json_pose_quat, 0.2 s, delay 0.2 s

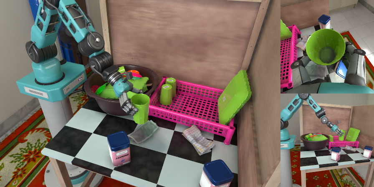R 643 -164 265, 79 -20 -57, -24 -97 1, 60, tips 0 -40 122, 19 35 123, 0 35 123, -19 32 123. Camera 899 -741 775, -32 75 -58, 92 39 -1
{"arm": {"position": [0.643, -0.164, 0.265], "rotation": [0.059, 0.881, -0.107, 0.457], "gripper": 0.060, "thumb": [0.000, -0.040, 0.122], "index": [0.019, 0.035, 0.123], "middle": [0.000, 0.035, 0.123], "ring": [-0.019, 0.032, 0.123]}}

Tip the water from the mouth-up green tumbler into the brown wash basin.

{"arm": {"position": [0.585, -0.128, 0.290], "rotation": [-0.026, 0.887, 0.064, 0.456], "gripper": 0.045, "thumb": [0.000, -0.022, 0.120], "index": [0.019, 0.026, 0.122], "middle": [0.000, 0.026, 0.122], "ring": [-0.019, 0.021, 0.121]}}
